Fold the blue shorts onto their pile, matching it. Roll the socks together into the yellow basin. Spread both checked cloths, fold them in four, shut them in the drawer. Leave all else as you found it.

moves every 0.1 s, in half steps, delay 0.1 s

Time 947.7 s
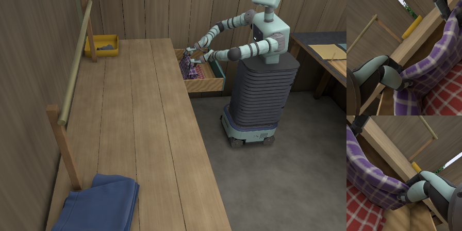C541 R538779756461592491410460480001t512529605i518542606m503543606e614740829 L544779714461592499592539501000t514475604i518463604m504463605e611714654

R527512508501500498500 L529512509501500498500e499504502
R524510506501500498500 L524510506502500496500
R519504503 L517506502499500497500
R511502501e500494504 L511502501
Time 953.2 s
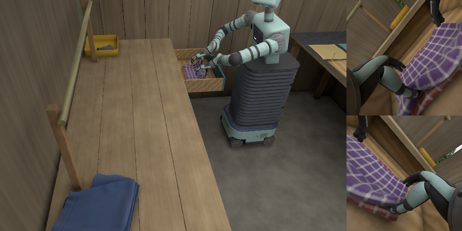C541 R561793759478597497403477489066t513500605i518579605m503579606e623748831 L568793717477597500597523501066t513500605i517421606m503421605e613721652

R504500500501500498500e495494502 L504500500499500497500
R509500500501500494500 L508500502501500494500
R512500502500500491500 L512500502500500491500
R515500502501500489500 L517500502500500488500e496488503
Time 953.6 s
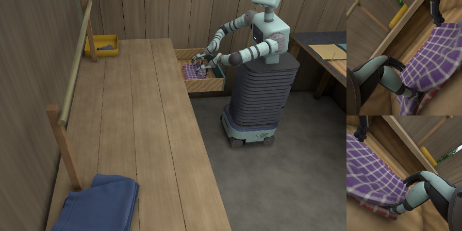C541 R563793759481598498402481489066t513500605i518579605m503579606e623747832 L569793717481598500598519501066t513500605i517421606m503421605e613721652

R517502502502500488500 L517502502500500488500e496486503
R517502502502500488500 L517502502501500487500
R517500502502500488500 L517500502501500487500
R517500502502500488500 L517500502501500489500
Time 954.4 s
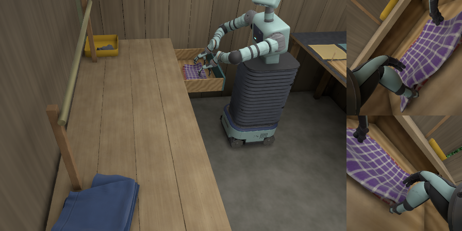C541 R569794760496600499401496489066t513500605i518579605m503579606e622746832 L575794718496600500600504501066t513500605i517421606m503421605e612718652

R503500499
hold
R503496499 L503496499
R503482499 L503484499
R501466498 L503466499
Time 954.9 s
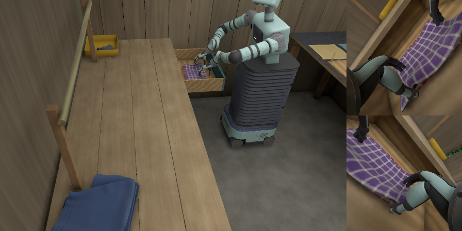C541 R569792760496600499401496489066t513500605i518579605m503579606e622745832 L575793718497600500600503501066t513500605i517421606m503421605e612717652

R501448498 L501448498
R501436498 L502436496e494452490
R501436498502500501500 L504434493500502500500e496448486
R502444496 L502436488e500452479
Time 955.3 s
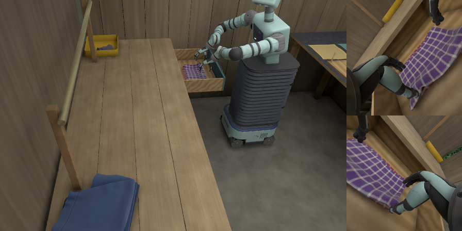C541 R569780759496600499401496489066t513500605i518579605m503579606e619741833 L575780717496600500600504500066t513500605i517421606m503421605e611708649

R503450495501498503500 L503440474499502502500
R502454496500496504500 L503442461499502502500
R500458496500496504500e487478502 L504446447500502500500
R501464494500498504500e487480499 L505450441500502500500
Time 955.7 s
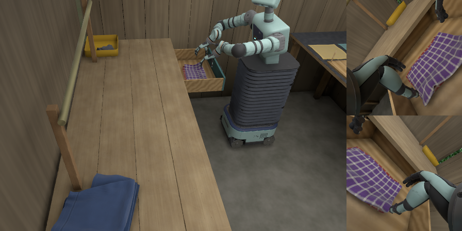C541 R569770758494600499401493486066t513500605i518579605m503579606e616737834 L575767709495600500600505499066t513500605i517421606m503421605e614698639

R502468492500498504500 L507456438499502502500
R502474492498498504500 L505460437499504502500
R503478490500496504500 L506466439
R504480489500496504500 L507470438500502500500
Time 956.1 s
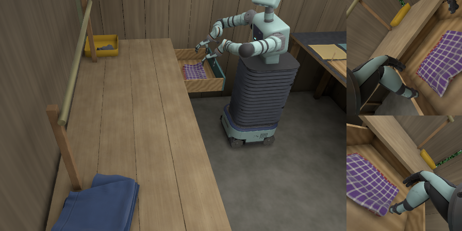C541 R569764757490600499402490484066t513500605i518579605m503579606e614735833 L576758695494600500600506497066t513500605i517421606m503421605e623691626

R506484485500494504500 L506476435501504503500e551476446
R505488482499494506500 L506480435
R504492484 L508484445499502502500
R505494487498498504500 L506490460
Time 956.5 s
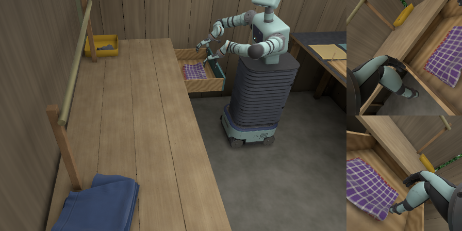C541 R569761753487599498403487481066t513500605i518579605m503579606e612735831 L577754682493600500600507494066t513500605i517421606m503421605e634687616

R504498493499498502500 L504496480
hold
L500500500
hold
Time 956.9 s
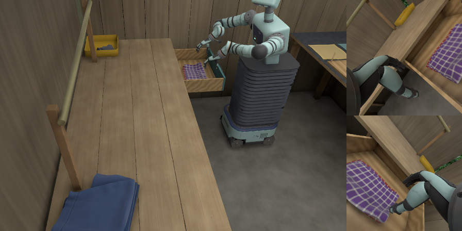C541 R569761752486599497403486480066t513500605i518579605m503579606e612735830 L578753679493600500600507494066t513500605i517421606m503421605e636687614

B499501500
L502500501500502500500 B495507500
B487518500
B478530501
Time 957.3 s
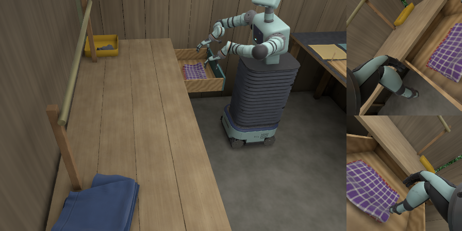C541 R572761750487599497403486481066t513500605i518579605m503579606e615735827 L580754677493600500600507493066t513500605i517421606m503421605e639687611

B471539501
B468543501
B469543501
B473537501
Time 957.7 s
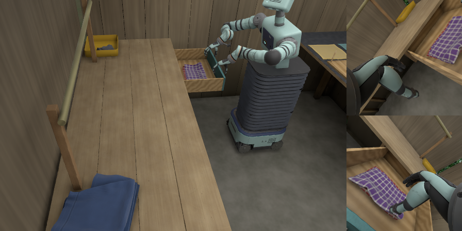C541 R589760733486599497403486480066t513500605i518579605m503579606e630735811 L597753659493600500600507494066t513500605i517421606m503421605e655687595

B480527500
B489515500
hold
hold
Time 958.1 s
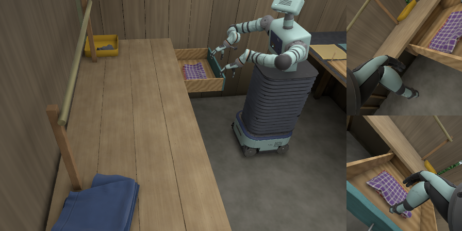C541 R595760725486599497403486480066t513500605i518579605m503579606e637735804 L604753652493600500600507494066t513500605i517421606m503421605e662687588

hold
hold
hold
hold
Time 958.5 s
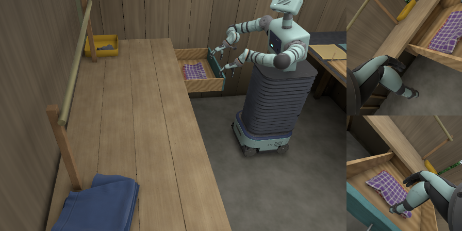C541 R595761726486599497403486480066t513500605i518579605m503579606e637735805 L603753653493600500600507494066t513500605i517421606m503421605e662687588

hold
R507502499499500502500t500502500i500497500m500498500
R516502495t500505500i500495500m500495500
R524504490500498504500i500495500
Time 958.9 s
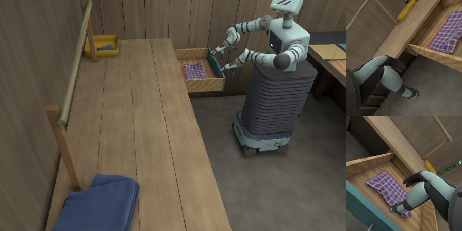C541 R596761726485599497403485480062t513502605i518576605m503577606e637736804 L603753653493600500600507494066t513500605i517421606m503421605e662687588

R528506490499498506500t500504500i500495500m500495500
R531508490499498506500t500504500i500495500m500495500
R529510489499498506500t500504500i500495500m500495500
R528512490499498506500t500504500i500495500m500495500
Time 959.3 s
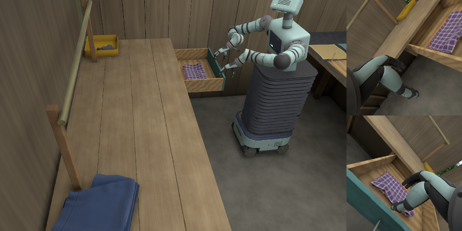C541 R602763723481598496404480479051t513507605i518570605m503570606e639740803 L603753653493600500600507494066t513500605i517421606m503421605e662687588

R529514493497498505500t500504500i500495500m500495500
R528514495497498505500t500504500i500495500m500494500
R526514494499498506500t500504500i500495500m500494500
R526516494499498506500t500504500i500495500m500494500
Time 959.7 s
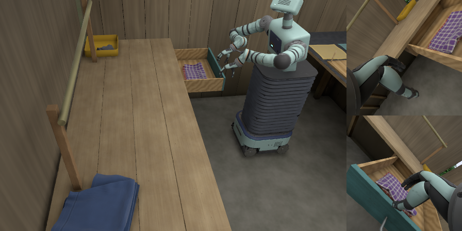C541 R608766722477597494406476478040t513511605i518564605m503564606e642744803 L603753653493600500600507494066t513500605i517421606m503421605e662687588

R528516495498498508500t500504500i500495500m500494500
R530518496498498508500t500504500i500495500m500494500
R529520498498498508500t500505500i500495500m500494500
R524524497498498508500t500505500i500495500m500494500e513510505
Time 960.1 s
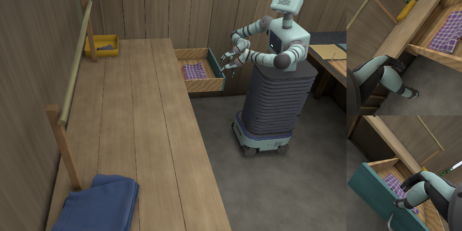C541 R613770721471595492408470477028t513516605i518558605m504556606e647749803 L603753653493600500600507494066t513500605i517421606m503421605e662687588

R520524497498500508500t500505500i500495500m500494500e511506504
R514526499499500506500t500505500i500495500m500494500e511508504
R510526499499500506500t500505500i500495500m500494499
R507528499499500506500t500505500i500495500m500494499
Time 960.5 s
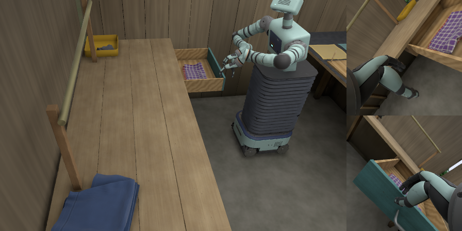C541 R616775720466594491409465477016t513522605i518552605m504549606e649751804 L603753653493600500600507494066t513500605i517421606m503421605e662687588

R507530499499500506500t500505500i500494500m500494500
R505530498t500506500i500494500m500495500
R505530498498500504500t500506500i500494500
R504530500497500505500t500506500i500495500
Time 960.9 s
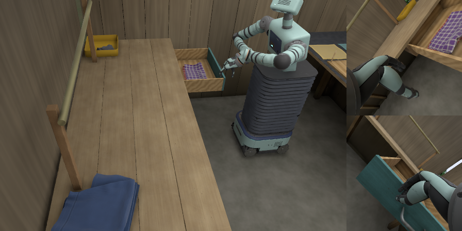C541 R617782720462592490411461477003t513528605i518545606m504543605e652753804 L603753653493600500600507494066t513500605i517421606m503421605e662687588

R502532501499500506500t499506500e501500503
R502530501t499506500
R502530501499500502500t500503500i500498500
R500530500498500504500t501511496i499492497m500496498
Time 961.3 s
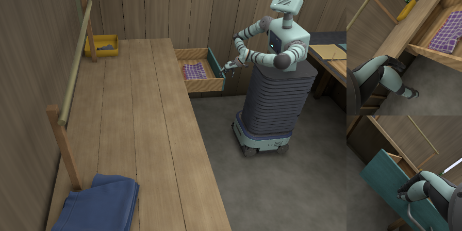C541 R617789720460591490412458478000t512533605i518543606m504542605e653753805 L603753653493600500600507494066t513500605i517421606m503421605e662687588

R500528500t502519492i498487495m500494497
R500524500t502519491i498488494
R500516500499500502500t503514494i499491496m501497498
R500508500t502507497i500496498m501499499
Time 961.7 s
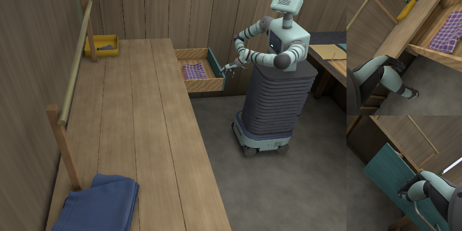C541 R617794720458590489413456478000t511537603i519540605m503540604e654755804 L603753653493600500600507494066t513500605i517421606m503421605e662687588

Rt501500500i499500500m500500501
R502500501t501501499
Rm500499500
Ri500498499
R498500499
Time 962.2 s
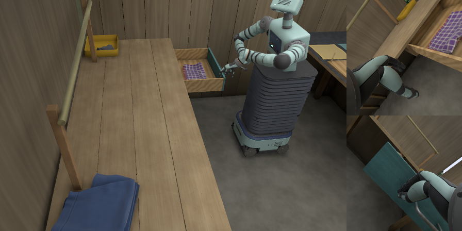C541 R617794720458590489413456478000t512535604i518542605m503541605e654755804 L603753653493600500600507494066t513500605i517421606m503421605e662687588

R492500498501500503500
R485500498
R480500498498500504500e484490496
R480500498498500504500
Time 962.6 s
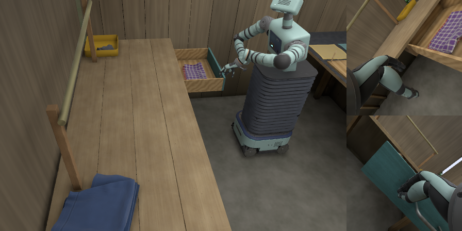C541 R613794719456589489414455478000t512535604i519542605m503541605e652754804 L603753653493600500600507494066t513500605i517421606m503421605e662687588

R481502497500500504500
R480500496
R475502495498500504500
R471504495i499498499
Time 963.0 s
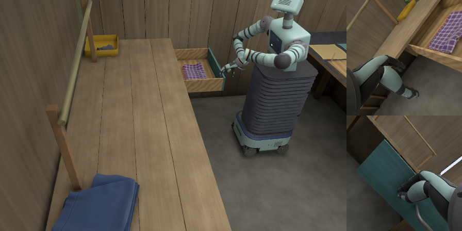C541 R610794719453587488415451479000t513534604i519542605m504537604e651753803 L604753653493600500600507494066t513500605i517421606m503421605e662687588

R471504495499500502500
R472504496501500503500
R472504496501500503500
R471504498499500502500
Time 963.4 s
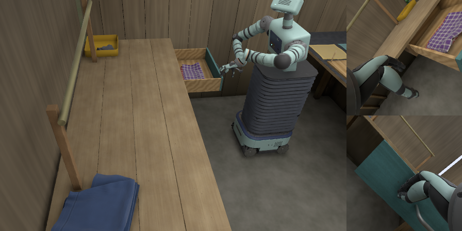C541 R605794718450586488417448479000t513534604i518542605m504537604e649753801 L604753653493600500600507494066t513500605i517421606m503421605e662687588

R471504495499500502500e482490492
R471504495499500502500
R472504496500500500500
R476504498500500500500t500503499
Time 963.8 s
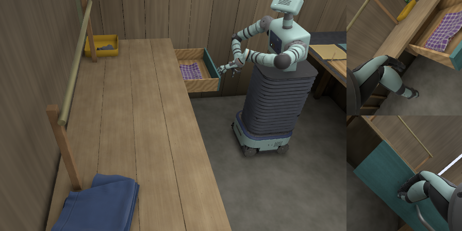C541 R600795717447584487418446480000t513534604i518542605m504537604e647752800 L603753653493600500600507494066t513500605i517421606m503421605e662687588

R480504498500500500500m499504501
hold
R491504500i500498500
hold
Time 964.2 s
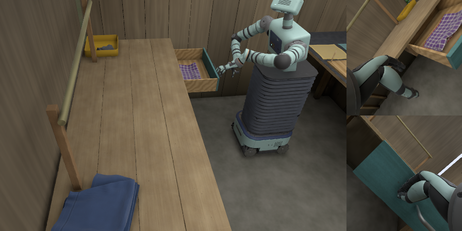C541 R599795716446583487419444480000t513534604i518542605m503537604e647752799 L603753653493600500600507494066t513500605i517421606m503421605e662687588

Ri500497499
R492504502
R490504501
R484504500
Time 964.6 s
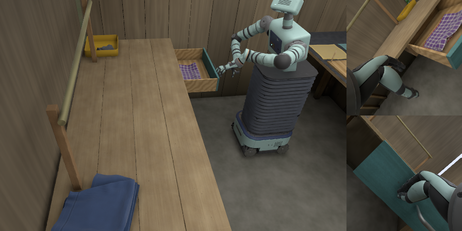C541 R598795716446583487419444480000t513534604i519541605m503537604e647752799 L604753653493600500600507494066t513500605i517421606m503421605e662687588

R473504499500502500500
R461504497
R452504496500500500500e477484487
R449506497497500501500e474482485
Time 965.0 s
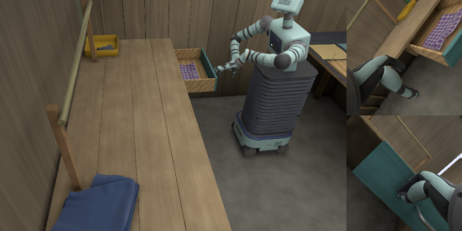C541 R592795715444582487420443481000t513534604i519541605m503537604e644751797 L604753653493600500600507494066t513500605i517421606m503421605e662687588

R447506496497500501500
R447504496499500502500
R447504496
R449504497499502502500
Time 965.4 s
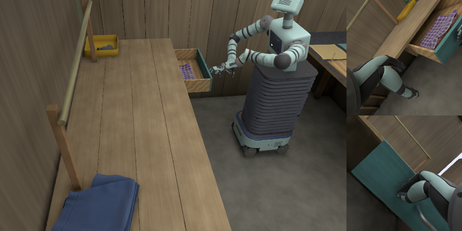C541 R582795714442580487422440481000t513534604i519541605m503537604e640749794 L604753653493600500600507494066t513500605i517421606m503421605e662687588

R450504495i499498499
R448504494497500501500e477486480
R447504496497500501500e475484479
R447504496499500502500e480488478
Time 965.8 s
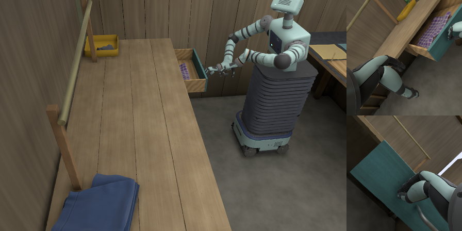C541 R573795713439578486424438483000t513534604i518541605m503537603e637748789 L604753653493600500600507494066t513500605i517421606m503421605e662687588

R447502496499502502500e483490477
R450502495499502502500e484490475
R449502497
R447502496499500502500
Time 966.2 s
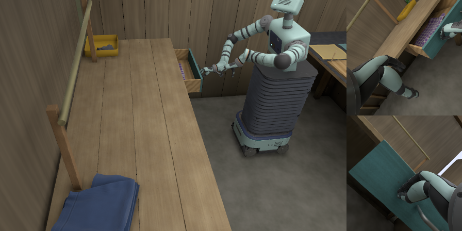C541 R563795711437577486425436483000t513533604i518541605m504536603e634747784 L603753653493600500600507494066t513500605i517421606m503421605e662687588

R447504496499502502500
R450504495499502502500
R449504497499502502500
R449502497499502502500e483488465
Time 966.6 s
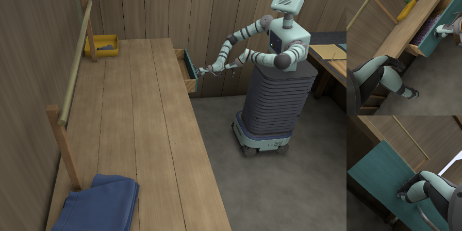C541 R553796710435575487427434485000t513533604i518541605m504535602e631746778 L604753653493600500600507494066t513500605i517421606m503421605e662687588

R449502497499502502500
R449502497499502502500
R449502497499502502500
R449502497498502504500t501504498
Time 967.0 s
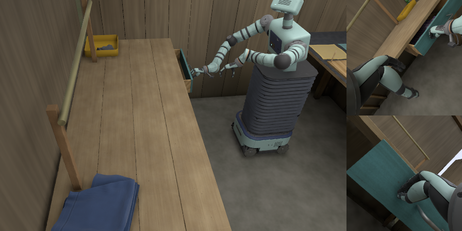C541 R544796708433573487428432486000t513533604i518540604m504535602e629745770 L604753653493600500600507494066t513500605i517421606m503421605e662687588

R450504495i500499500m499507503
R458504497499500502500
R470502500t500504499
R481502501
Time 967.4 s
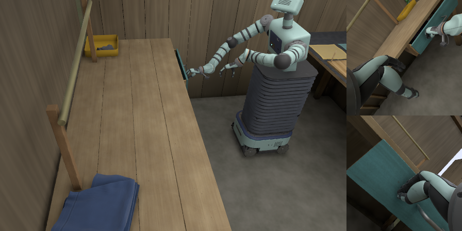C541 R536796707432572487429431487000t513532604i518539605m504535602e628744761 L603753653493600500600507494066t513500605i517421606m503421605e662687588

R489502503500502500500
hold
R495502504500500500500
Rt500504498i500501500
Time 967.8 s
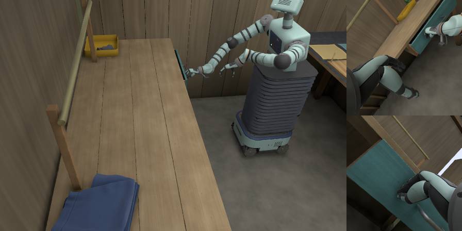C541 R535796707432572487429430487000t513532604i518539605m504535602e628744760 L603753653493600500600507494066t513500605i517421606m503421605e662687588

hold
hold
R498502504t500503499 B502500500
R504502505 B505500500
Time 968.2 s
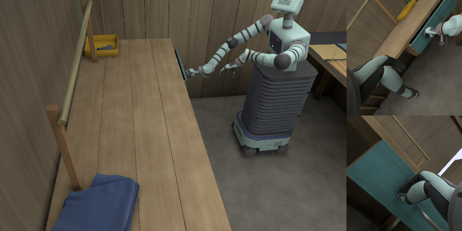C541 R535796707432572487429430487000t513532603i518540604m504535602e628744760 L603753653493600500600507494066t513500605i517421606m503421605e662687588

R511502506 B507500500
R515502506 B510500500
R519500506e499500522 B512500500
R521502507e500498525 B514500500
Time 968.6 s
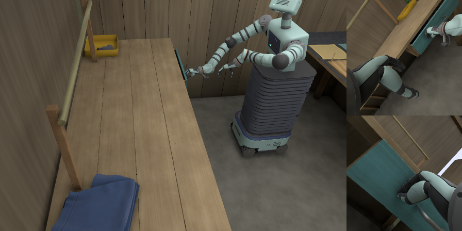C541 R535796707432572487429430487000t513532603i518540604m504535602e624745765 L599753652493600500600507494066t513500605i517421606m503421605e658687587

R523502508 B514500500
R521502507 B513500500
R519502506 B512500500
R515502506 B511500500
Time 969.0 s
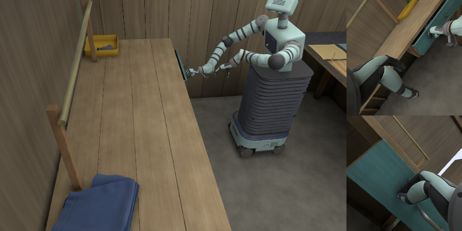C541 R535796707432572487429430487000t513532603i518540604m504535602e620746769 L593753651493600500600507494066t513500605i517421606m503421605e652687587

R509500505 B508500500
R503502504 B505500500
R498502504
hold
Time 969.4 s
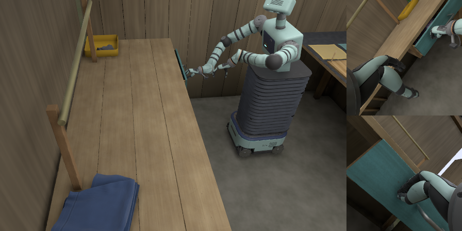C541 R535796707432572487429430487000t513532603i518540604m504535601e618746771 L591753651493600500600507494066t513500605i517421606m503421605e649687586

Rm498507504
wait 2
R497500501
R493500501
R487500499
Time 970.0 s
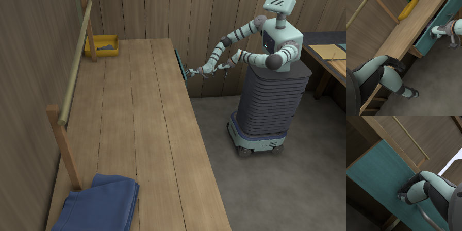C541 R535796707432572487429430487000t513532603i518540604m504535602e618746771 L591753651493600500600507494066t513500605i517421606m503421605e649687586

R480500498
R478502499
R478502499
R477502501t500503499
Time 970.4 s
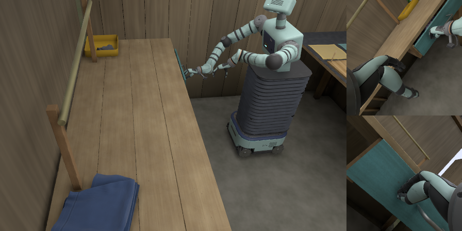C541 R532796706432572487429430487000t513532603i518539604m504534602e617746768 L591753651493600500600507494066t513500605i517421606m503421605e649687586

R477502501i501502501
R478502499
R479502500
R479502500m498508504
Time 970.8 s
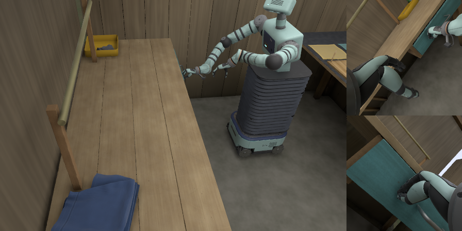C541 R529796706432572487429430487000t513532604i518539604m504534602e616745765 L591753651493600500600507494066t513500605i517421606m503421605e649687586

R477502501
R479502500
R486502501
hold
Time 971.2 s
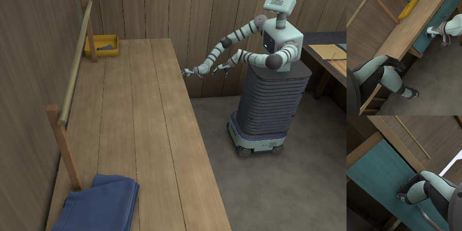C541 R526796705432572487429430487000t513532604i518539604m504534602e616745762 L591753651493600500600507494066t513500605i517421606m503421605e649687586

R492502502
hold
R494502503
Rt500503499
R496502503t500502499i501503501
R504502505t499491502i502513504m497518507
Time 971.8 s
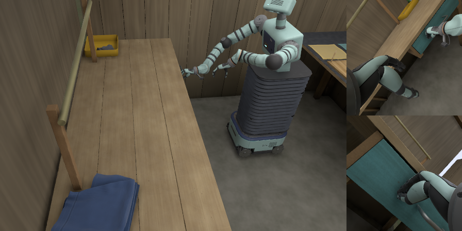C541 R526796705432572487429430487000t513531604i518539604m504534602e616745762 L591753651493600500600507494066t513500605i517421606m503421605e649687586

R515502506501500498500t499470502i502534504m497539508
R527498508t500459499i501546500m498550504
R536490509501500498500t501465497i500544496m500544501e501498539
R537490507501500498500i499539492m501537496
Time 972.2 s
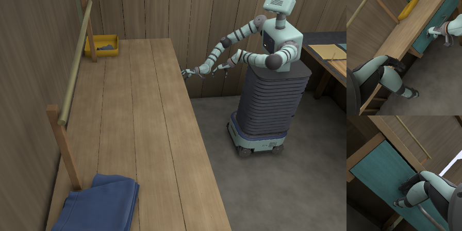C541 R531796707433573487429431487052t512500605i519565609m501565609e617746769 L591753651493600500600507494066t513500605i517421606m503421605e649687586

R537492507499500497500t500493498i498531489m502527493
R540494506500500496500i498517493m503521492
R542492507i500501500m502504498
R539488508501500494500i501493503m500494502
